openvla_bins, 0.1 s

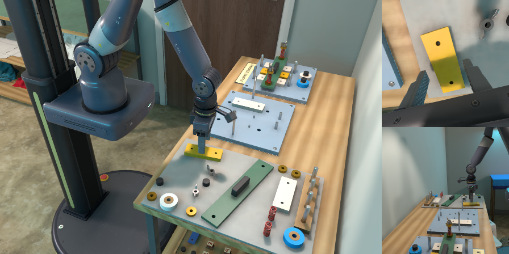R 43 51 1059, 0 79 62, -27 60 -76, 58. Base. Camera 1531, 1 -79 -62

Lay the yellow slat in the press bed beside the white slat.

128 129 129 128 128 128 134 128 128 128
